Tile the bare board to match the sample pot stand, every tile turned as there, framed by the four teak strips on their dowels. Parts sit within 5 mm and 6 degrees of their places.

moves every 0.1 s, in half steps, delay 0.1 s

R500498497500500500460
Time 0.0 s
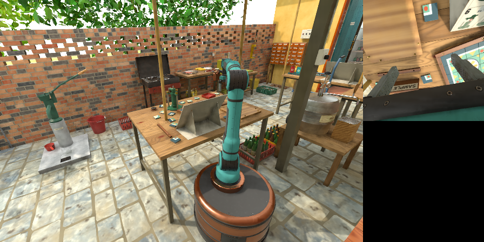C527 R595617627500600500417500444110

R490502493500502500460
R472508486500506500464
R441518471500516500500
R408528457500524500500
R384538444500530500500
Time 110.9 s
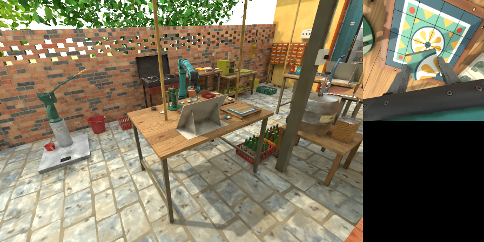C527 R531643636499600501600501491057

R652536494500406497500
R651536492500406497500
R651536492502408499500
R653534488499408498500
R654532485499408498500
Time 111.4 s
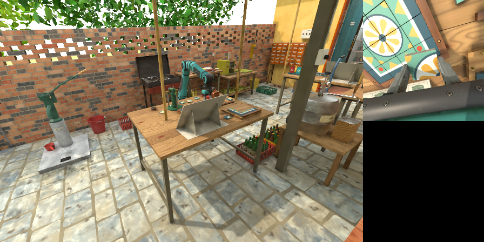C527 R564651635499600501581500559057

R654528482499408498500
R653526481502408499500
R653522478502408499500
R652522474502408499500
R653522471499408498500
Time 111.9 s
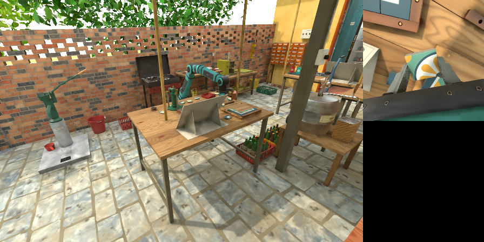C527 R598657631499600500523500597057

R651524472499408498500
R647524473499410498500
R635522477502416499500
R606518481502432499500
R572512486502452499500
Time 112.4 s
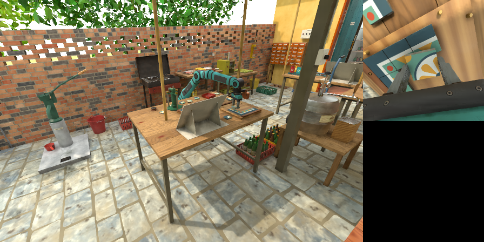C527 R629662625499600500458499591057

R537504493499474498500
R513500498
hold
hold
hold
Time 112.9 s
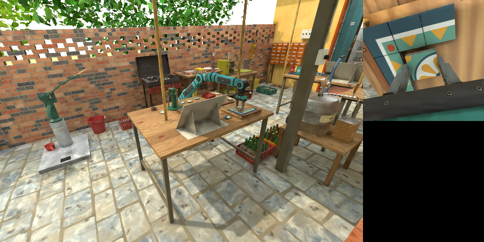C527 R634663624500600500448500586057

hold
hold
R496496501
R494496499
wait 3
R498506501
R498516501502500499500
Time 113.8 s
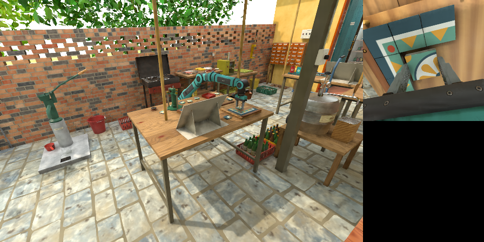C527 R633663624500600500448500586057

R497522500
R497522500
R496518501
R496514501
hold
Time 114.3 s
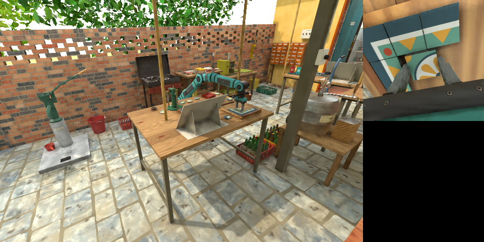C527 R633668624500600500448500586057

hold
hold
hold
R498498501500500500510
R498498501500500500506
hold
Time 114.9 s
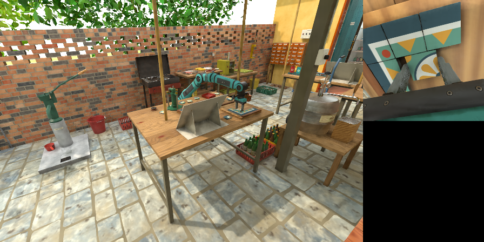C527 R633669624500600500448500586066

hold
R497494500492500496500
R497490500480500490500
R498486501474500485500
R498486501476500485500
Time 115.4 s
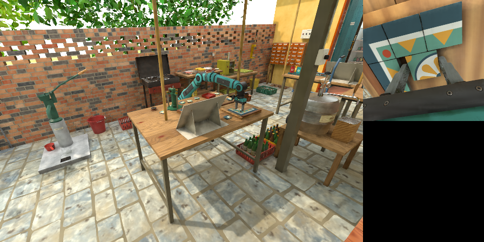C527 R633669624503600494449507585063

R502490493486500491500
R508496484
R512498479
R510498480
R505496486
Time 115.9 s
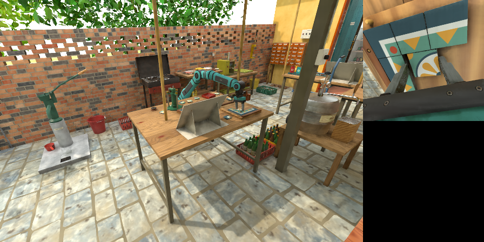C527 R635668621508599486449516585063

hold
hold
hold
R497478502
R492460506
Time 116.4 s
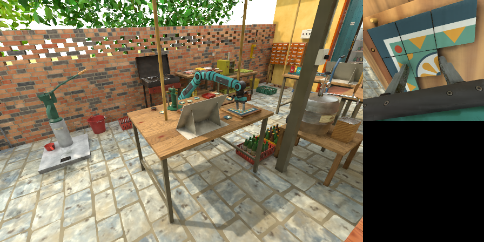C527 R635667620508599486449516585063

R468454507499504498500
R436462508500506500500
R393472507500512500500
R362474508503514500505
R343474510503518500500
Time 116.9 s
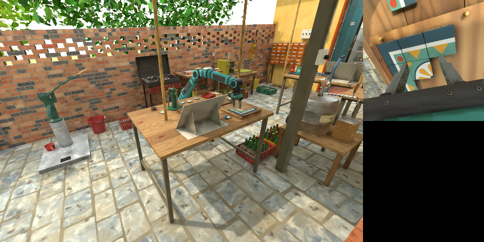C527 R620660621508599485454517587063

R336474510504518502500
R336476510504518502500
R336476510504518502500
R334476509504518502500
R336474508504518502500
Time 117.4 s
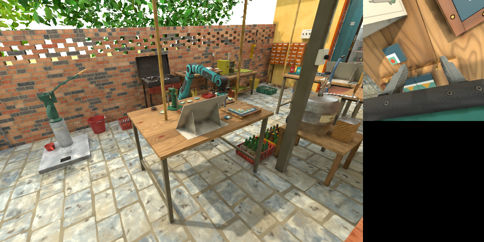C527 R584655623505599487466514593068

R335474506504518502500
R336476505504518502500
R336478505504518502500
R336478505504520502500
R336482508505520504500
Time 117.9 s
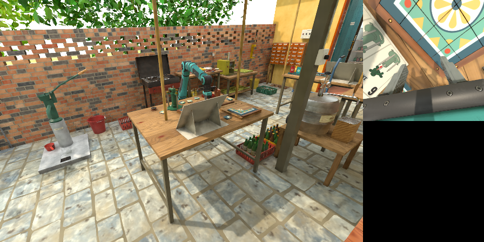C527 R548650623503599490479511597068

R336482508505522504500
R337488509507522502500
R336492510506524501500
R335498513506526501500
R336504518504528502500
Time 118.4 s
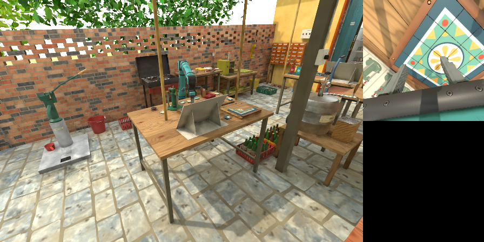C527 R512648624501600494497506600068

R338512521504530502500
R339518525504532502500
R341522531503534500500
R343528537504536499500
R348532544504538499500
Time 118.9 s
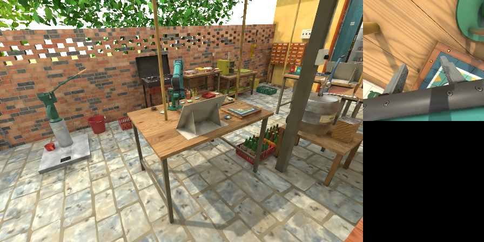C527 R477653629500600497521503598068

R351536551506538501500
R361538561503536500500
R376538568501534502500
R408532564501526502500
R441522551501518502500
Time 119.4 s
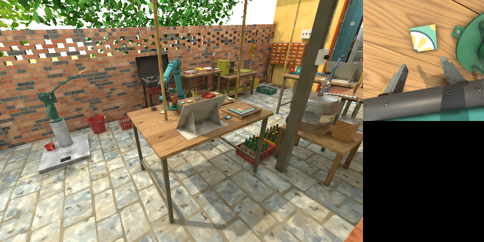C527 R448661641500600499546501589068

R473510530
hold
R498498504
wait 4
R502496503
hold
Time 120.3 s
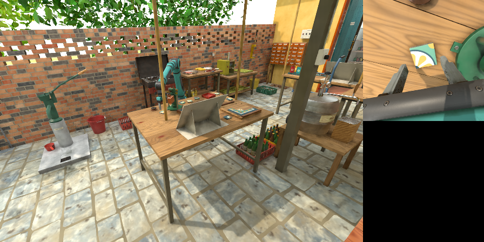C527 R444663645500600499549501587068

hold
R501498504
hold
hold
R500522503
R500546503
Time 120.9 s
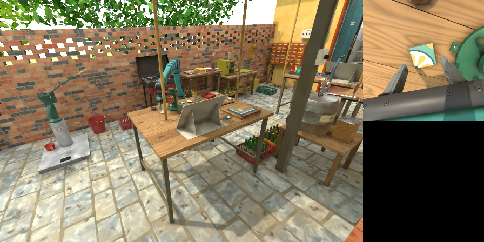C527 R444664645500600499549501587068

R500558503
R500550503
R500532503500500500500
R500520503
R501508502
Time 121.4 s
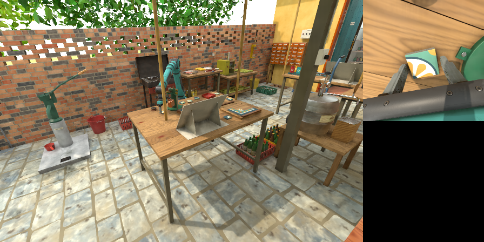C527 R444674645500600500549500587068

hold
hold
R500496503500500500480
hold
hold
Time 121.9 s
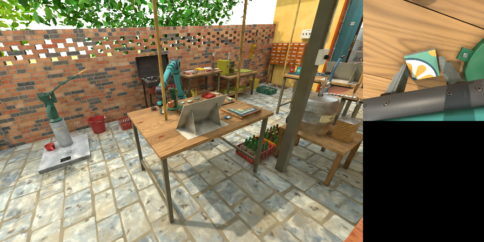C527 R444675645500600500549500587057

hold
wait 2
R501478502
R503454498
R518428481
R537414463500498500500
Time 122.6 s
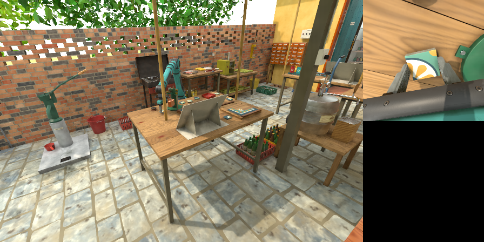C527 R445669644500600500549500587057

R571412447500494500500
R600418443500488500500
R627434453500480500500
R641452465499474498500
R650472480499472498500
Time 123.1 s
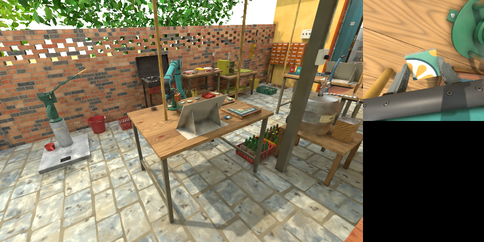C527 R463654634499600500542500591057

R654484490499472498500
R657492500500472500500
R658496507500474500500
R658498514499474498500
R658500517500476497500
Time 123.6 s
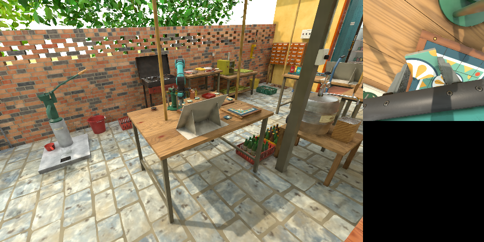C527 R501651633499600500520500598057

R657500520500476497500
R656504521500476497500
R657504523499474498500
R657506523499474498500
R657508520500474500500
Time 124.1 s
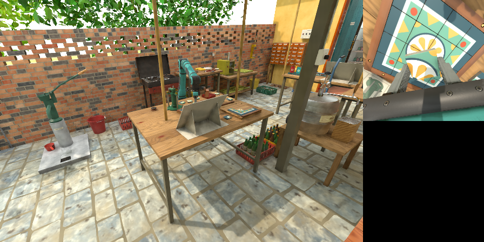C527 R535652638500600499501501600057

R655510517502472499500
R656512511502470499500
R655514504500468497500
R655516497499468498500
R656520491499470498500
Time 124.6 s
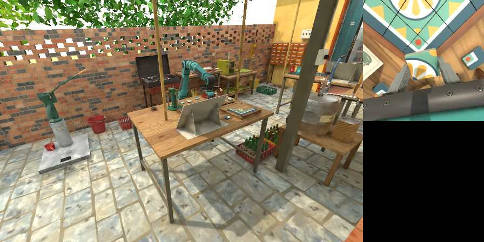C527 R569655640500600500479500598057

R654520490500472500500
R654520490502472499500
R654520490500474497500
R653520491499476498500
R648518492499478498500
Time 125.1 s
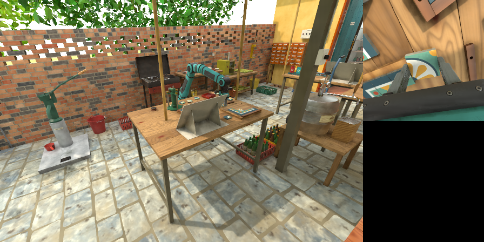C527 R603660638500600500459500591057

R638516494499480498500
R608512494499484498500
R573508498500488500500
R537502500
R514500499
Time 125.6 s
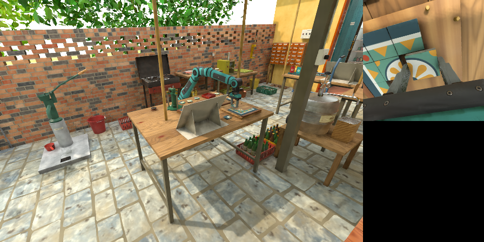C527 R626663637499600500449500586057

hold
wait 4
R496496501
R494496499
R494496499
hold
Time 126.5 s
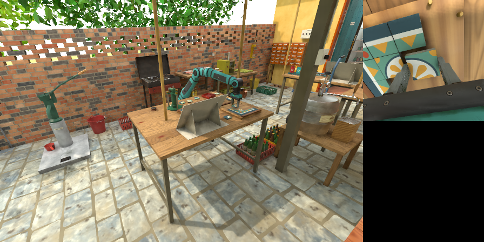C527 R626663637500600500449500586057

hold
R497506500
R497514500502500499500
R497522500
R497522500
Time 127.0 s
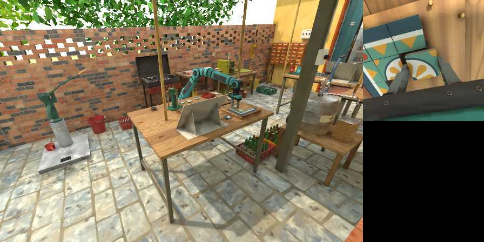C527 R626666636500600500449500586057

R497518500
R497514500
hold
hold
R498498501
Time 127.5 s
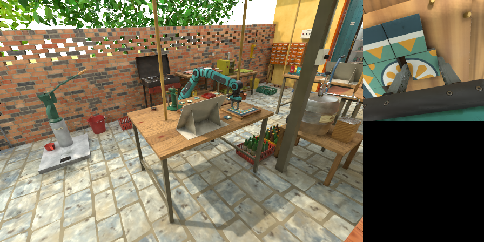C527 R626669636500600500449500586057

hold
hold
R498498501499500498510
R498498501499500498506
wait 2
R498494501495500496500
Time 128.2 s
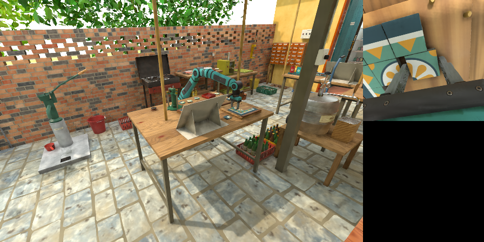C527 R626669636501600500449500586063

R498490501482500489500
R497486502474500485500
R497486502476500485500
R502490493486500491500
R508496481
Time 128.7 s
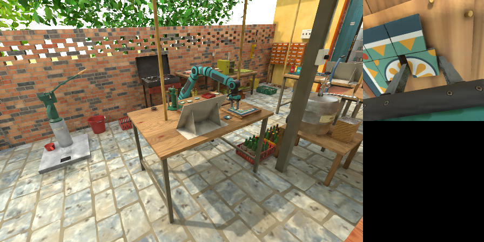C527 R626667637508599487449515585063

R510500477
R510500480
R506496488
hold
hold
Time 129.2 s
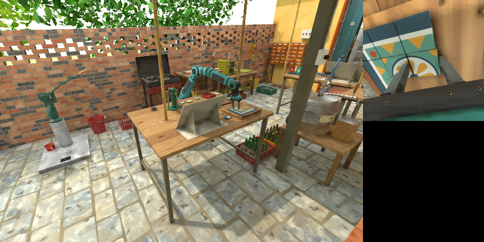C527 R628668633509599486450517585063

hold
R497476502
R495452504
R490424500500508500500
R483416490501520502500
